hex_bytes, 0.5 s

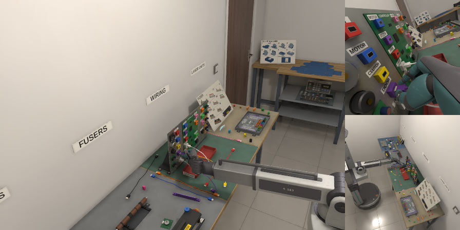R -2 994 1332, -71 42 56, 61 -3 79, 0, tips 14 39 121, 18 64 123, 7 32 69, -8 29 64, -17 31 56. Base. Camera 1964, -3 47 88, 100 6 0

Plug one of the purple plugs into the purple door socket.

80580680284D7DD7A4FFF800800800800800800800800800800800800800800800800800800
